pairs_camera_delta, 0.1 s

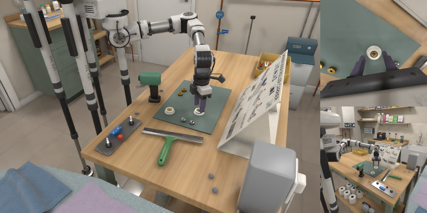R 176 -2 999, 3 81 58, 26 55 -79, 50. Base. Camera 628, -3 -81 -58

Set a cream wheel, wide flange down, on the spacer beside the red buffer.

position x=+1 y=+4 z=+2 rotation rx=+0.1 ry=+0.0 rz=+0.0 | base forward=+0 left=+0 turn_left=+0.0
